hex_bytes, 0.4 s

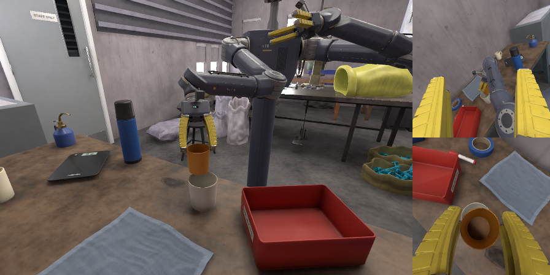R -28 253 545, 8 75 -66, -99 0 -12, 70. L 276 -98 826, -92 14 -37, -30 36 88, 110. Camera 444, -1 37 93, 100 2 0

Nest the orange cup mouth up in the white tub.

87C7CD88D8057FD7F9667800800800801800800000
